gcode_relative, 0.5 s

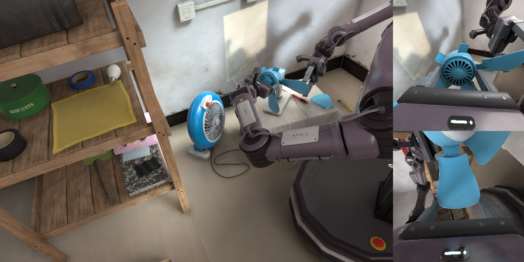R 333 -225 536, 5 94 -33, -6 -33 -94, 98. L 496 -204 539, -11 -95 -29, -97 16 -16, 85. Base. Camera 166 764 1285, 44 -54 -71, -84 -52 -13

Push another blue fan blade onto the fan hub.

T1 G91 G1 X14.4 Y-1.8 Z-0.9 A0.0 B0.0 C0.0 S89.2
T2 G91 G1 X-4.9 Y-1.1 Z-0.8 A0.0 B0.0 C0.0 S75.8
